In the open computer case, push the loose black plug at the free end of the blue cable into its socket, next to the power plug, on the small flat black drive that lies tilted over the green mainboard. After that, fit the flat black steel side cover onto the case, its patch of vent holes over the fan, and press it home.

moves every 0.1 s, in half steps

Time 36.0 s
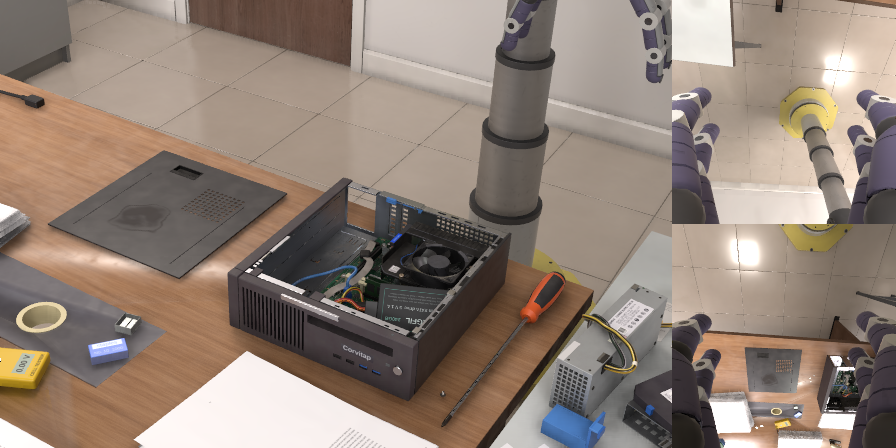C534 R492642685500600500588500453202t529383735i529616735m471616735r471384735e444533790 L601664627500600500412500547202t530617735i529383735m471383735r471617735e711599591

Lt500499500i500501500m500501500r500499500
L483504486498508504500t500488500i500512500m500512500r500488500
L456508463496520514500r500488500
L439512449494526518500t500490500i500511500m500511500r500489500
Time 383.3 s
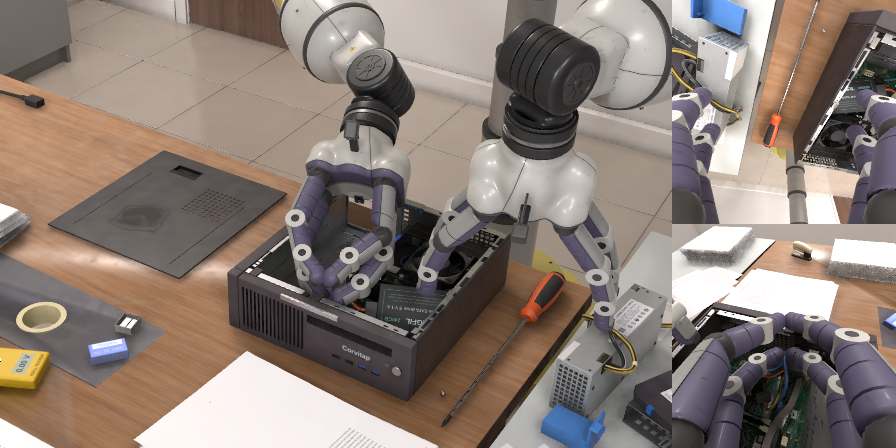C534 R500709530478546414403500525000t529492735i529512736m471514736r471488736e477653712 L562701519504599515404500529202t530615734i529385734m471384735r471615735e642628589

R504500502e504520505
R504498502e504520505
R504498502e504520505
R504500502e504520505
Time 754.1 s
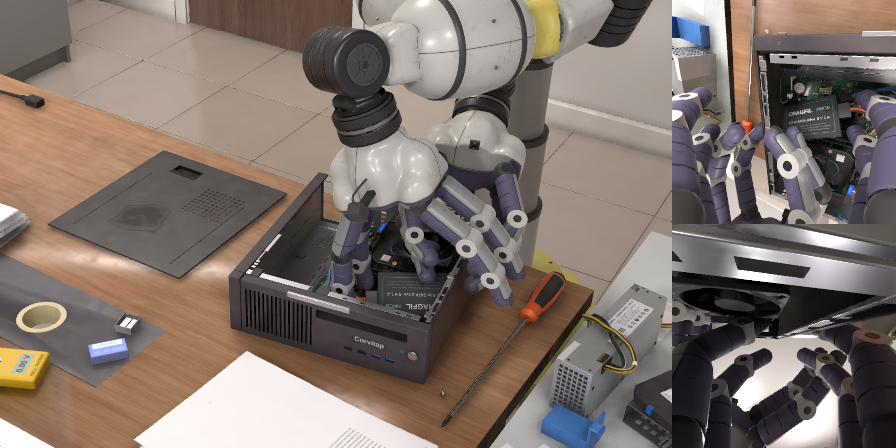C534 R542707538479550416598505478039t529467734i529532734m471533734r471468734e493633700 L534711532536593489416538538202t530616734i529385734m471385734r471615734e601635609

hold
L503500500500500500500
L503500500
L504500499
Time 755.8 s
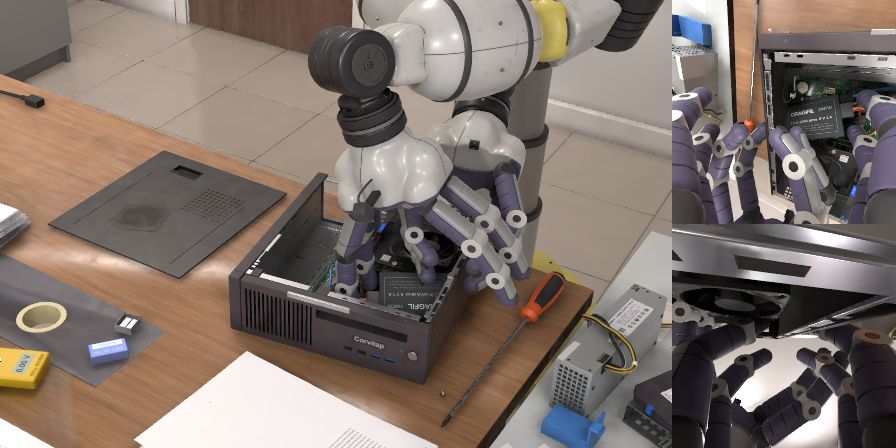C534 R542708538479550416597505478038t529468734i529532734m471532734r471468734e493633700 L536711532536593489415537538202t530617734i529385734m471384734r471615734e604636607

Lt499496501
L503500500t499496502
L503500500
L504500499
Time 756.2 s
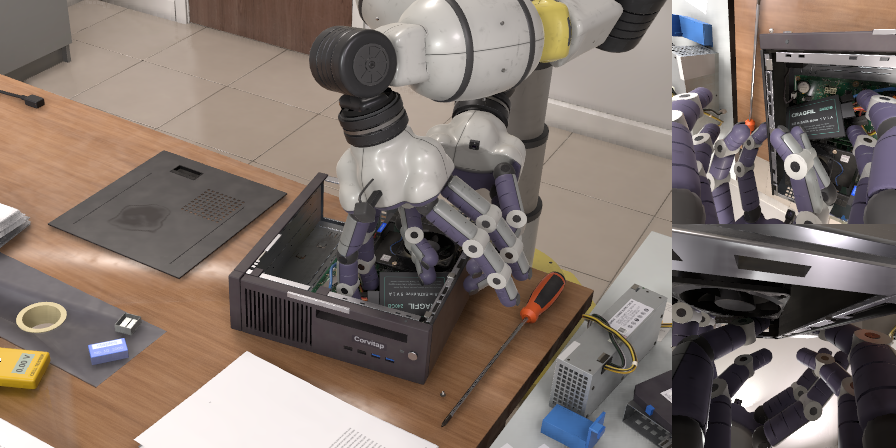C534 R542707538479550416597505478038t529468734i529532734m471532734r471468734e493633700 L536711532536593489415537538202t530617734i529385734m471384734r471615734e604636607

Lt499495501
L504500499
Lt499494502
Rt500499500
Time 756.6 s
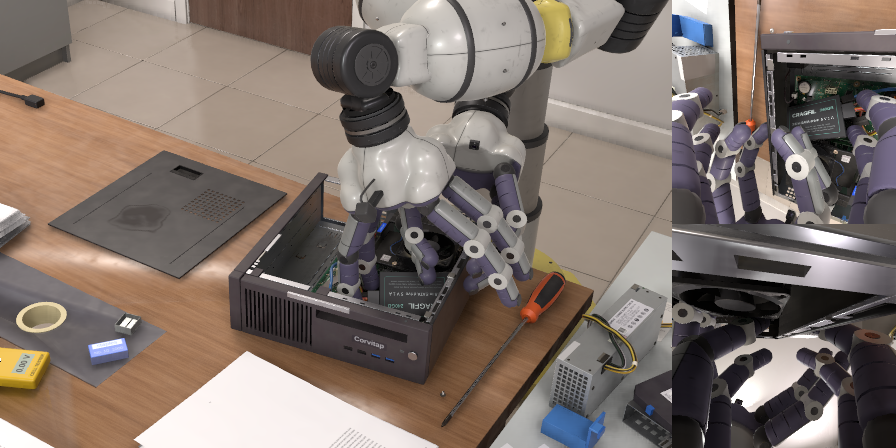C534 R542707538479550416597505478038t529468734i529532734m471532734r471468734e493633700 L536711532536593489415537538202t529616734i529385734m471384734r471615734e605636607

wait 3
L504500499
hold
L506500498
hold
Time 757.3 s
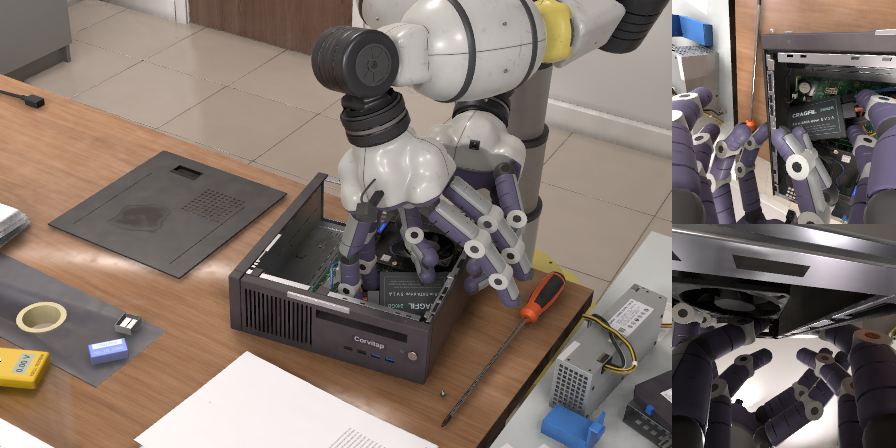C534 R542708538479550416597505478039t529467734i529532734m471532734r471468734e493633700 L536711532536593489415537538202t529616735i529385734m471384734r471615734e605636606

L506500498t499494502
hold
L506502498
hold
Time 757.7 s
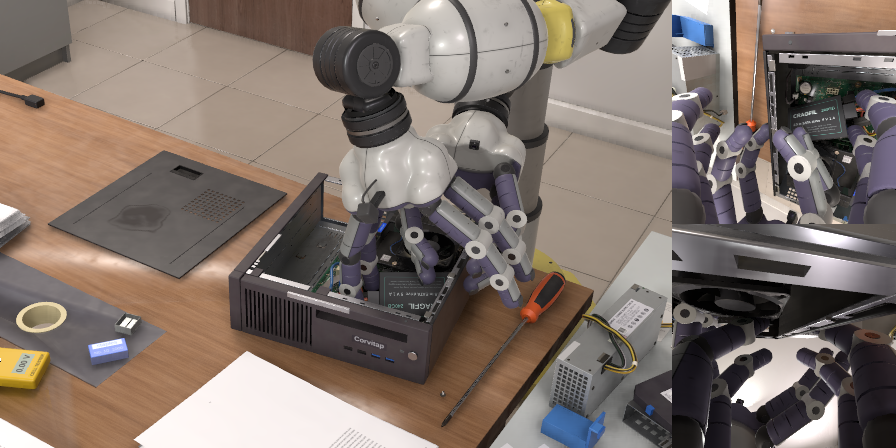C534 R542707538479550416597505478039t529467734i529532734m471532734r471468734e493633700 L537711531535593489415537538202t529616735i529385734m471384734r471615734e605636606

Lt500494502
Rt500500501 L506500498
hold
hold
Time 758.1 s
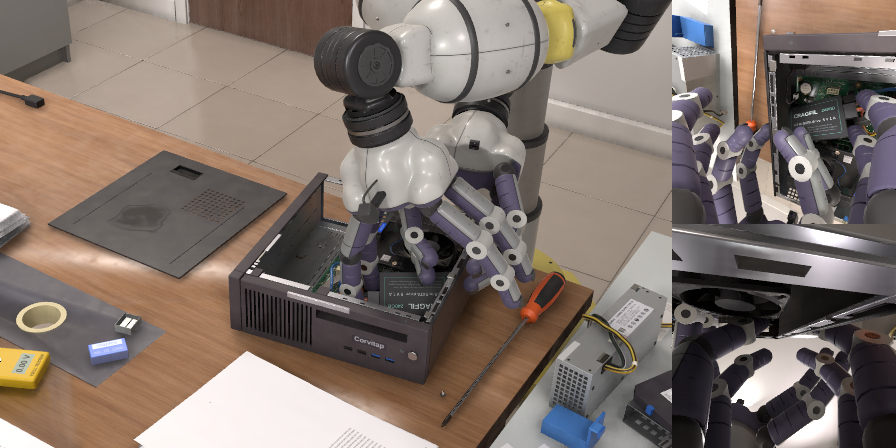C534 R542707538479550416597505478039t529467735i529532734m471532734r471468734e493633700 L537711531535593489415537538202t530616735i529385734m471384734r471615734e606636606

hold
R500498500 Lt499493502
R500494500t501501499
R500494500t500501499
R500494500
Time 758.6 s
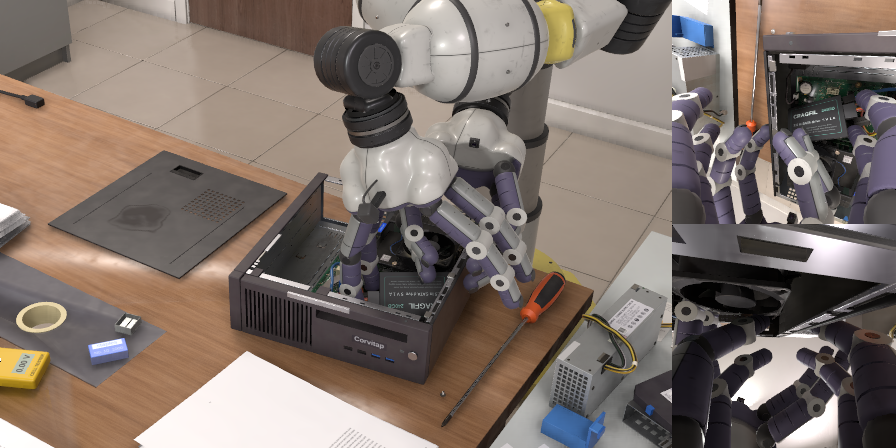C534 R542707538479550416597505478038t530468735i529532734m471532734r471468734e493633700 L537711531535593489415537538202t529616735i529385734m471384734r471615734e605636606

R503494503t500499500
R502494506
R504496507
R502496506e497490500
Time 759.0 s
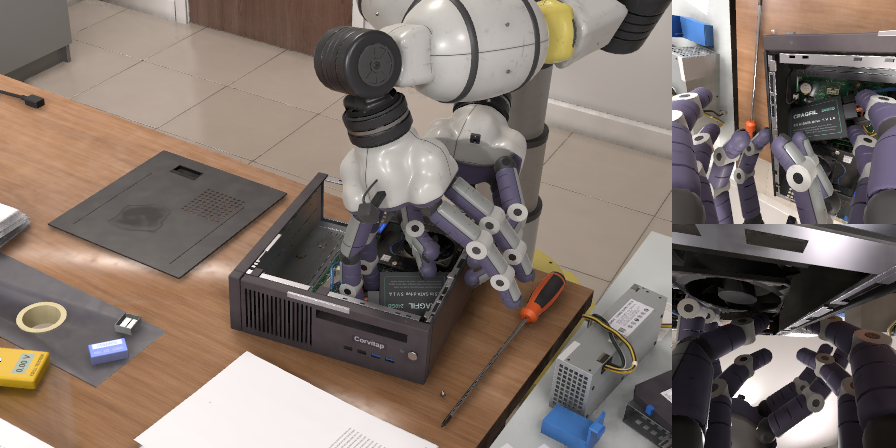C534 R542705539479550416598505478039t530468734i529532734m471532734r471468734e492632700 L537711531535593489415537538202t529615735i529385734m471384734r471615734e605636606

R504498507
R504498507
R504500507
R502500506
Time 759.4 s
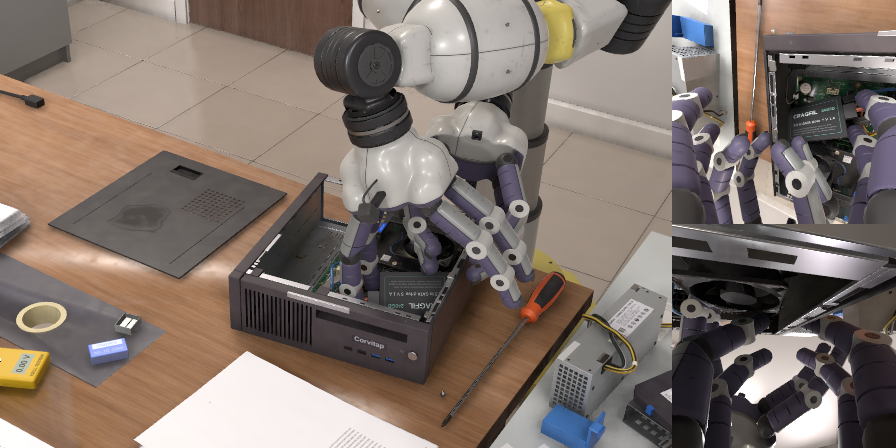C534 R543705541479550416598505478039t530467734i529532734m471532734r471468734e491631701 L537711531535593489415537538202t529615735i529385734m471384734r471615734e606636606

R503502503
R500504500
hold
R500504500
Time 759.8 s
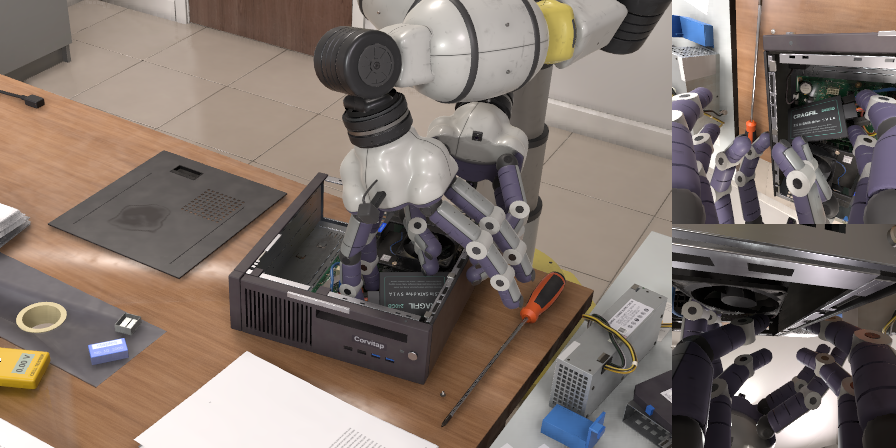C534 R543706541479550416597505478039t530468734i529532734m471532734r471468734e491631701 L537711531535593489415537538202t529615735i529385734m471384734r471615734e605636606

R500504500
R500506500
R500506500
R500508500
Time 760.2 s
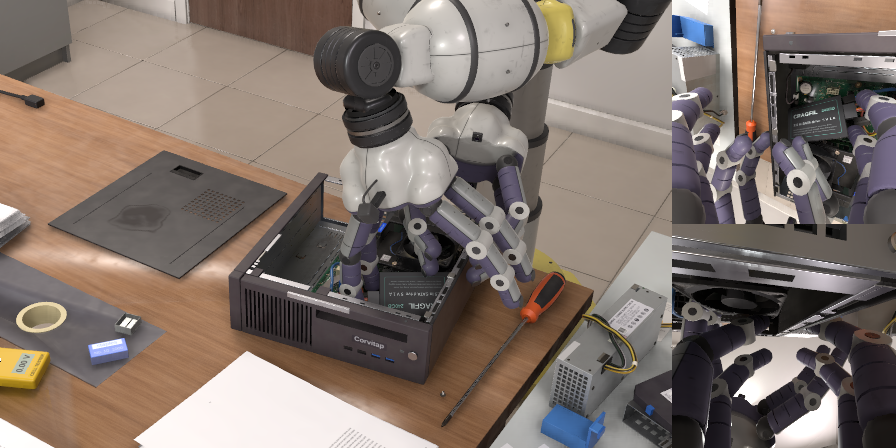C534 R543706541479550416597506478038t530468734i529532734m471532734r471468734e491631701 L537711531535593489415537538202t529616734i529385734m471384734r471615734e605636606

Lt500493502
hold
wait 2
L506502498
Rt500500501 Lt499493502
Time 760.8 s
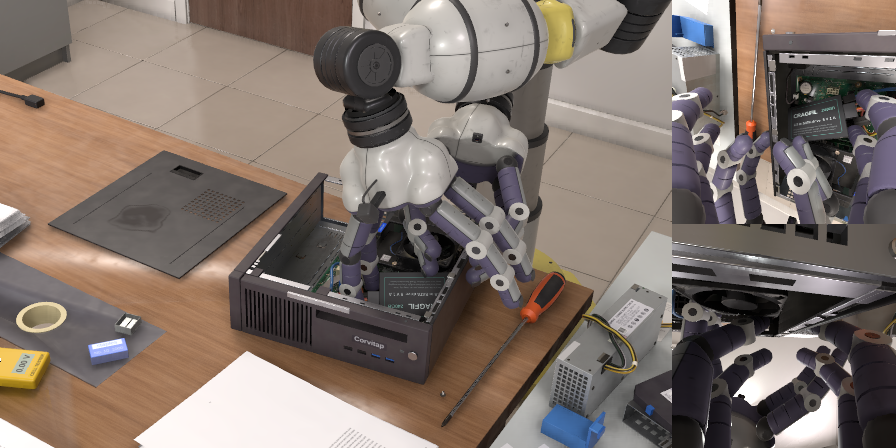C534 R543706541478550416597506478038t529468734i529532734m471532734r471468734e492631701 L537711531535593489415537538202t530616734i529385734m471384734r471615734e605636606

L506504498
hold
L507504496
Rt501499500
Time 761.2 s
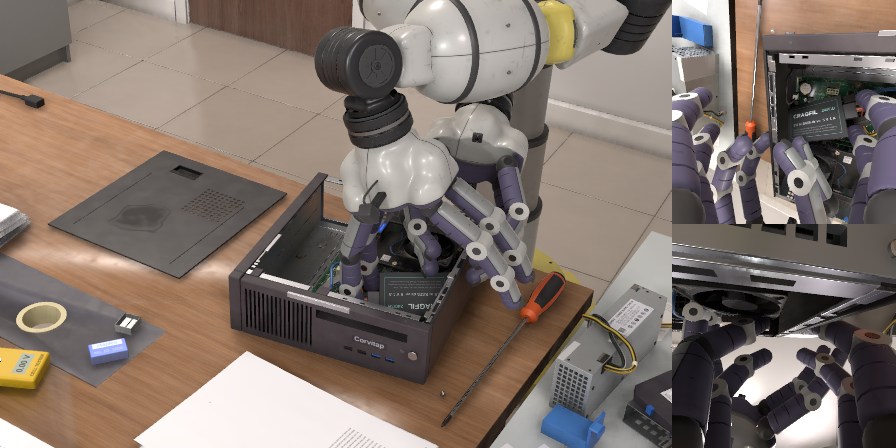C534 R543706541478550416597506478038t529468735i529532734m471532734r471468734e492631701 L537711531535593489415536538202t530616734i529385734m471384734r471615734e606637606

L506504498499500496500
Lt499492503
R499504498 L507506499498500494500
hold
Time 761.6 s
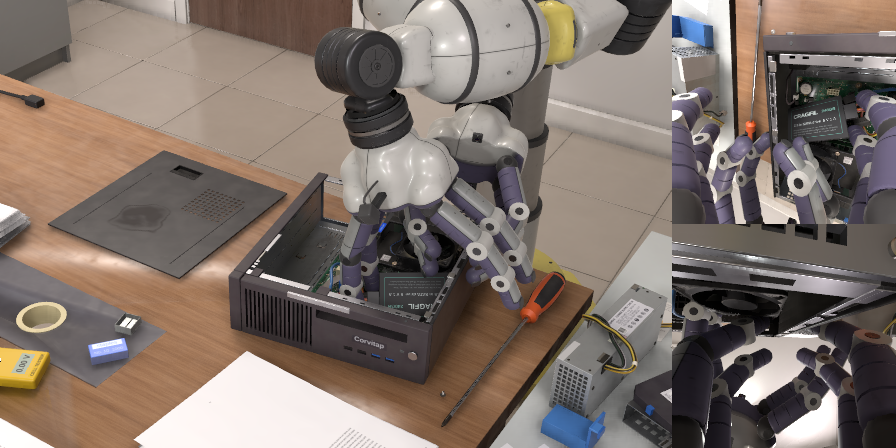C534 R543706541478550416597506478038t529468735i529532734m471532734r471468734e492631701 L537711531535593488415537538202t529616734i529385734m471384734r471615734e606637606

R497506500 L509506498499500493500
L509508498
R497506500 L508508501498500491500
Lt500491503
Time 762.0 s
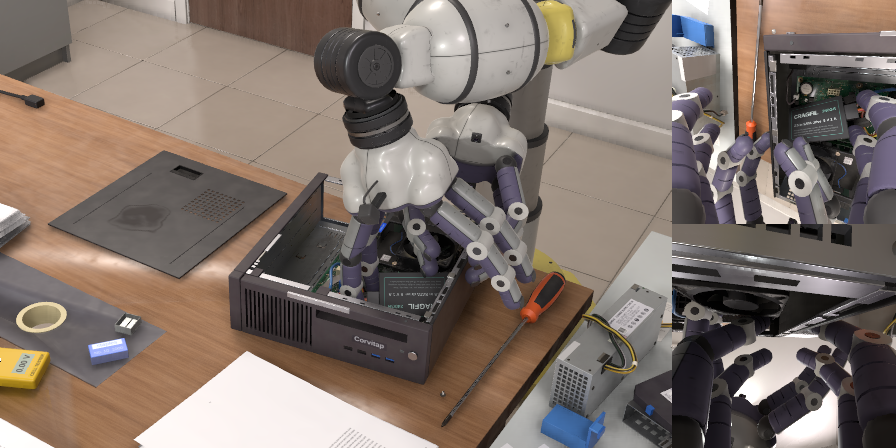C534 R543706541478550416597506478038t529468734i529532734m471532734r471468734e491632701 L537711531536593488415537538202t529616734i529385734m471384734r471615734e606637606

R496506498 L510510499498500491500
Rt501498500 L510512499498500488500
Lt499490503
R496506498t501497501
